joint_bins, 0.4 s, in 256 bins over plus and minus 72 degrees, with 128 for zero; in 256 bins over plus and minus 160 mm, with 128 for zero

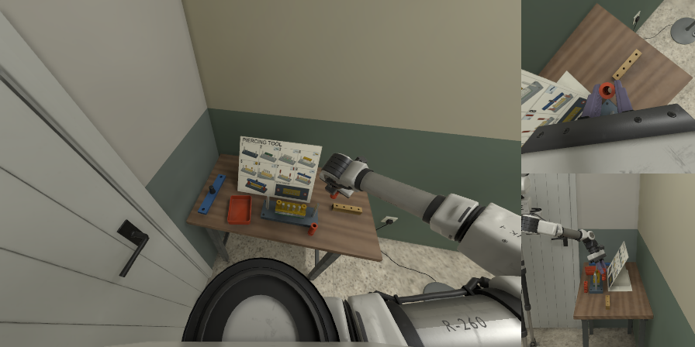R joints 93 106 -104 127 -119 67 92, 644 -287 175, 35 -38 -86, -74 -67 -1, 23. Torso joints 605. Base. Head 0 49. Camera 248 0 708, 66 0 -75, 0 -100 0

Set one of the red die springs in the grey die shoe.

127 130 132 138 130 134 137 1 128 128 128 128 128 128
